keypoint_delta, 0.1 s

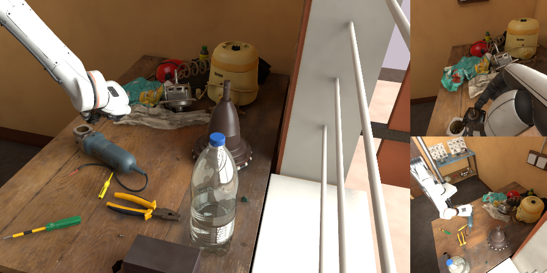R -321 599 994, -51 77 38, 61 1 79, 15, tips 21 41 177, 21 92 178, 10 64 90, -14 61 79, -31 59 72. Base. Camera 1511, 2 56 83, 100 -3 0

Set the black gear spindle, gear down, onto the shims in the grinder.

R500510500509500512490500487t502519495i502482495m500500500r500500500l501500500 B500500500
